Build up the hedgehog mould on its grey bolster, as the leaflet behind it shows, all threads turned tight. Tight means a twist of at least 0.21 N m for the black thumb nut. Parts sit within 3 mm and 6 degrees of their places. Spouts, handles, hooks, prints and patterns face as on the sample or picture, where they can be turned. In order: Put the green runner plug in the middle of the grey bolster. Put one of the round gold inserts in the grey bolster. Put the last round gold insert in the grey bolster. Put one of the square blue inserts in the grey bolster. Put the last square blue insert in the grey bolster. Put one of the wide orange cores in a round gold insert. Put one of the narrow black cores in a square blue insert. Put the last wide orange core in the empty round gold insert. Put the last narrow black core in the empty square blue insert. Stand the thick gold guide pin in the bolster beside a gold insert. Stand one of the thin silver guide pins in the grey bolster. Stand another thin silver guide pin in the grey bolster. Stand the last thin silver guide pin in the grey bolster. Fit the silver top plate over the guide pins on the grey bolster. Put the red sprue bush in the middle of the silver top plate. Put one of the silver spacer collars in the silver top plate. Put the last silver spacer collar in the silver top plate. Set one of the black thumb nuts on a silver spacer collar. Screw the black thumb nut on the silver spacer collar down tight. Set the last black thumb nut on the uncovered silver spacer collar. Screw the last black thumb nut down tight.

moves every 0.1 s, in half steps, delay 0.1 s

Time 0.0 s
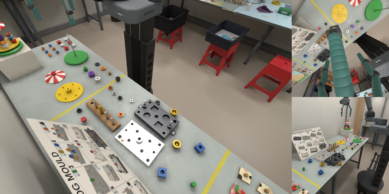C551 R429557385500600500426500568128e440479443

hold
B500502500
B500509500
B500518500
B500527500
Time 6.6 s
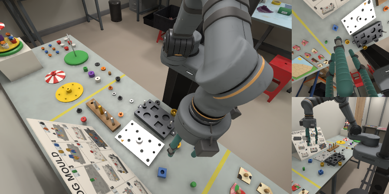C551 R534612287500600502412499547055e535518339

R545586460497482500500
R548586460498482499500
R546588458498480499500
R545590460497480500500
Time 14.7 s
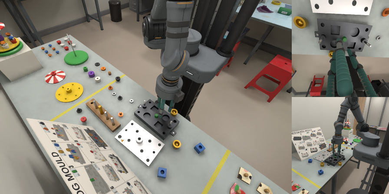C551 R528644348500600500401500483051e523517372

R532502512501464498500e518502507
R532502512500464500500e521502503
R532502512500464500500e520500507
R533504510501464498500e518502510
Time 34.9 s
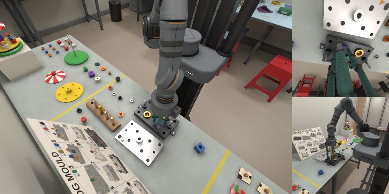C551 R522648333501600500404501472046e518523364

R502420501
R505432497502502501500
R516456490502506501507
R538486477502518501500
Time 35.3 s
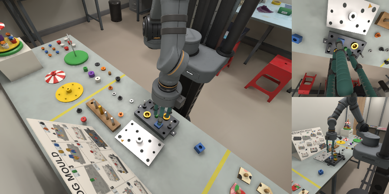C551 R522635333500600500404500472046e518516371

R558506466500528500500
R572516459500532500500
R575518459500536500500
R574520460500536500500e542526460
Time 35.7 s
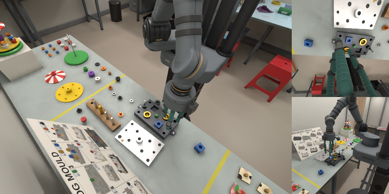C551 R536635325500600501400500493053e527519363

R574520460500536500500
R572518459500536500500
R572518459498536499500
R572520459498536499500
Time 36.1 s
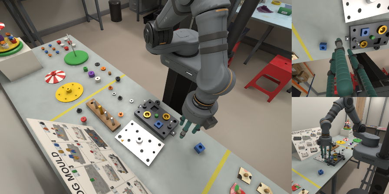C551 R552639317499600501402499521053e537525354

R569520462498534499500
R557526467497530500500
R541532477497522500500
R520538489498512499500
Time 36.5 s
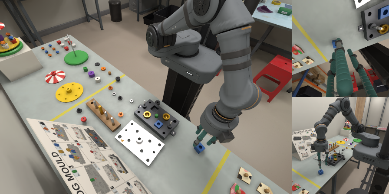C551 R565644309499600501410499544053e546531346

R505540497e505530488
R497526500
hold
hold
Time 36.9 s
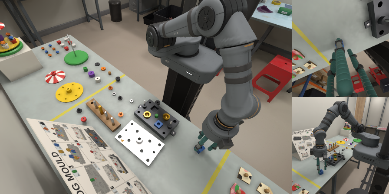C551 R567651308500600501412499547053e547535345

hold
R501516498
R501530498498498499476
R503524500
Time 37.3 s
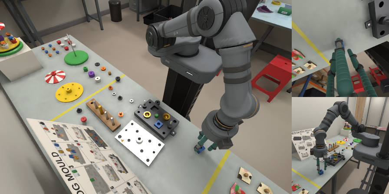C551 R567653308500600501412500547053e547537344

R502510501
hold
hold
hold
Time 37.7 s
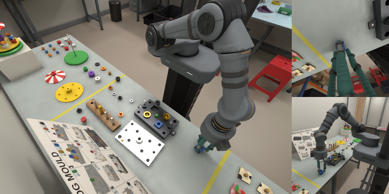C551 R567655308500600500411500546039e548538344

R497478500500498500500
R495452503
R485426514500496500500
R472410529502492501500
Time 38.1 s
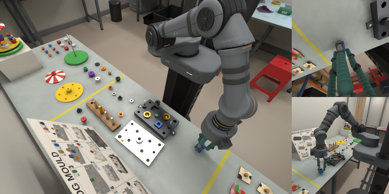C551 R566648309500600500411500545038e545532348

R454420550502492501500
R440440564502492501500
R429462573503492500500
R424476577503490500500
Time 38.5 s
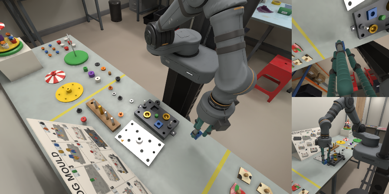C551 R556633320500600499408500539038e535519363

R424490579502492501500
R422498581502492501500
R422500581502492501500
R422500581503492500500
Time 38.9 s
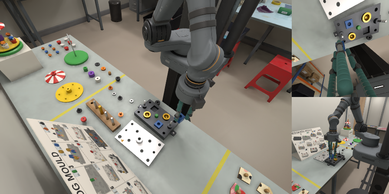C551 R539631337500600499406500533038e524513378

R424508579503492503500
R426520574503492503500
R441542560502492501500
R457560544502492501500e487526494
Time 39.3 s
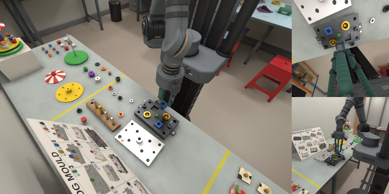C551 R524633352500600500404500528038e519512386

R476558524502494501500e496538483
R492542509e500528479
R500520500
R501506498
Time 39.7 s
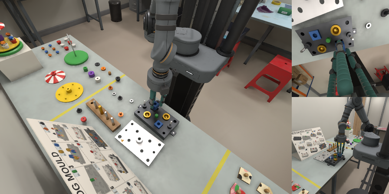C551 R518646358500600501403499523038e517518382

hold
hold
hold
R498504499500498500500
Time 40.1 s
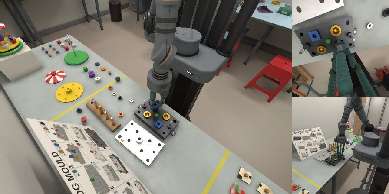C551 R518646358500600501403499524038e517518382

R497508497500496500500
R498508499
R501508498
R500508500
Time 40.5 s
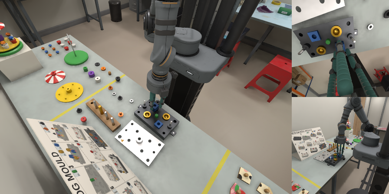C551 R518648358500600501402500522038e517520380

R500508500
R499508502
R500508500
R500508500
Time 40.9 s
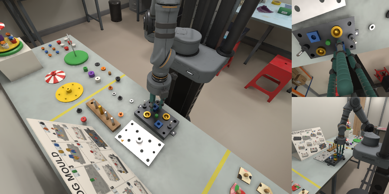C551 R518650358500600500402500522038e517521378

R500508500
R499508502
R499508502
hold
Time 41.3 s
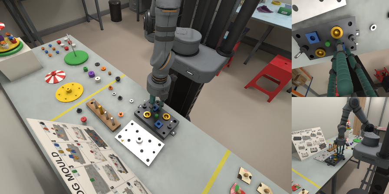C551 R518652358500600500402500522038e517522377

hold
R500502500500500500510
R500500500500500500508
hold
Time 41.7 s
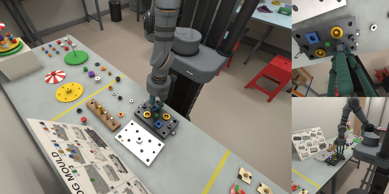C551 R518652358500600500402500522040e517522377

R500498500
hold
hold
hold
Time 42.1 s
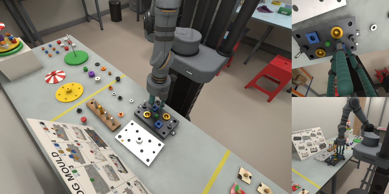C551 R518652358500600500402500522046e517522377

hold
R500478500
R500454500
R500432503
R499420502
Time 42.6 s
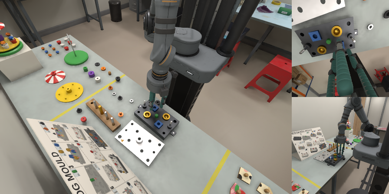C551 R518643358500600500402500522046e517516384

R491434498
R479462497
R451492492
R423514489502500501479
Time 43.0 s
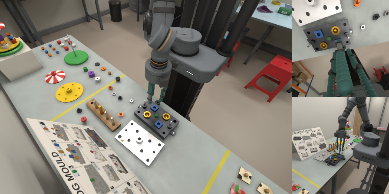C551 R513633357500600500402500522046e513511391

R405528487
R398530486
R398530486
R398532486
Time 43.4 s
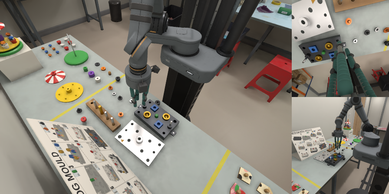C551 R492639354501600501402501522025e502517385

R404538486
R415542488
R446544493
R474542496
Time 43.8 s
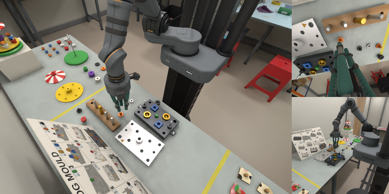C551 R474648352501600501402501522025e490525380

R494526498
hold
R500500500
hold
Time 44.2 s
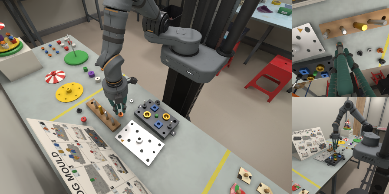C551 R474651352500600500402500522025e489527378

R500502500
R500512497
R501522496
R501526496
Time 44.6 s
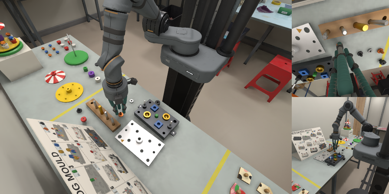C551 R474654351500600500402500522025e488529377

R501522498498500499475
R500514500
hold
R500502500
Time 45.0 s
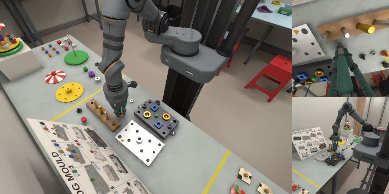C551 R474657351500600500402500522013e487531375

hold
hold
hold
hold
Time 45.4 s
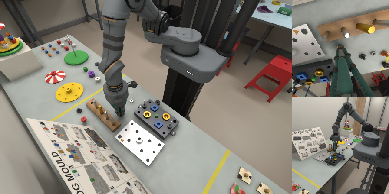C551 R474657351500600500402500522011e487531375

hold
R504478498e511486515
R515458497e523470522
R546450495e539462515
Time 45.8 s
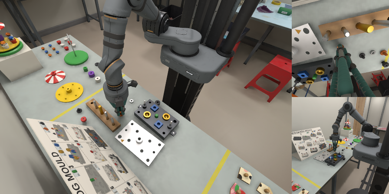C551 R475653351500600500402500522010e489528378

R577452490e556460511
R597460486503500500500
R604468486
R598478487
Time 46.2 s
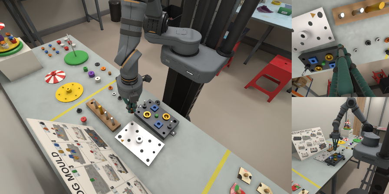C551 R494644348499600500402499522010e503520379

R586488489
R558506494
R527522497
R507518498
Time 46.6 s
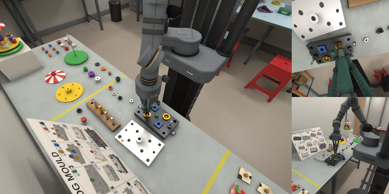C551 R507645347500600501402499522010e510520376

R501506498
hold
hold
hold
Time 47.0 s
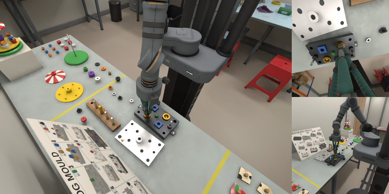C551 R508645347500600500402500522010e510520376

R500504500
R500506500
R500508500
R500508500
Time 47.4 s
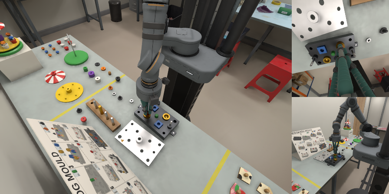C551 R508647347500600501402500522010e510521375

R500510500
R500510500
hold
hold
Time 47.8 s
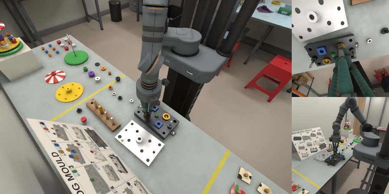C551 R508648347500600501402500522010e510522374

R500500500500500500510
R500498500500500500508
hold
hold
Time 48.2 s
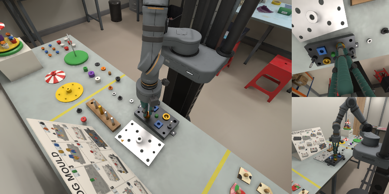C551 R508648347500600501402500522018e510522374

hold
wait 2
R500478500
R500454500
R500436500
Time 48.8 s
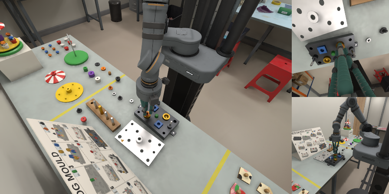C551 R508644347500600500402500522018e510521375

R499430502
R485450511
R471482525502500501507
R449508544
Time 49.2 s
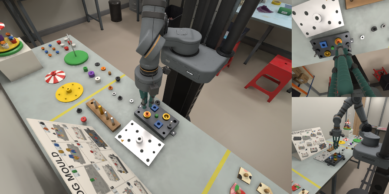C551 R505633349500600500402500522018e510513386

R432524558
R424530567
R421532567
R423530565
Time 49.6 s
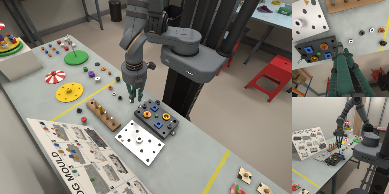C551 R489638362500600500402500522026e501515392

R424532567
R425534565e453526533
R431536559e452528528
R452538540
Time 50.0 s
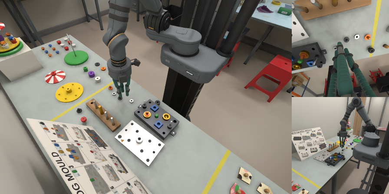C551 R473646376501600501402501522025e490520398

R476538519
R492524503
hold
hold
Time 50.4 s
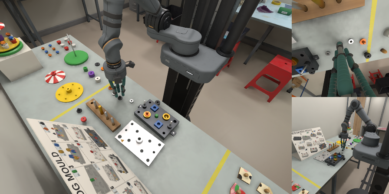C551 R470651379500600501402500522025e486524397

hold
R500500500
R500508500
R500518497
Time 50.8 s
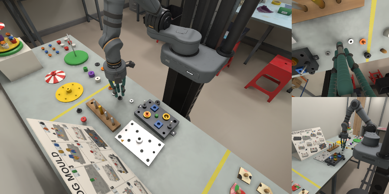C551 R470651379500600501402500522025e486524397

R501526496497500500500
R501526498
R502518501500500500475
R500510500
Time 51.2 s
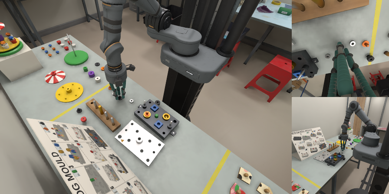C551 R470657378500600500402500522024e483528394

hold
hold
hold
hold
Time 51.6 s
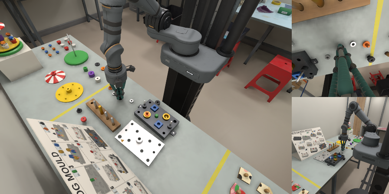C551 R470657378500600500402500522011e483528394

R500478500
R504454498
R515426495
R526410488
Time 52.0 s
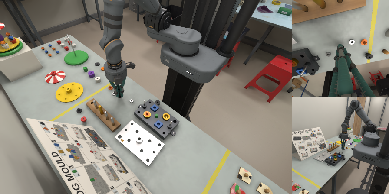C551 R471648378499600500402499522010e488521398

R547412479
R566428470
R582450463
R595470457
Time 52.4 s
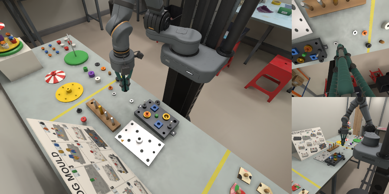C551 R484632372499600500402499522010e502511403

R599486456
R600498454
R599510456e535506459
R595522457e535514453
